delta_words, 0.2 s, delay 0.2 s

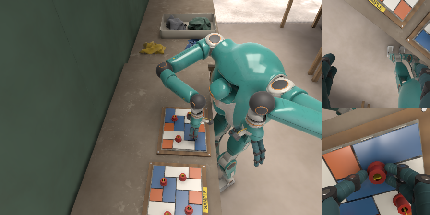R 133 942 708, 0 100 0, -34 0 -94, 27, tips 0 -23 145, 12 21 146, -12 21 146. L 279 710 462, 0 100 0, -46 0 89, 126, tips 0 75 145, 12 -74 147, -12 -74 147. Base. Camera 995, -4 72 69, 100 5 0

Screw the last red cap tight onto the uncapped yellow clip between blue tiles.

R left 2 away 1 ccw 50 open 1t500501500i500499500m500500500 L right 0 B500500500
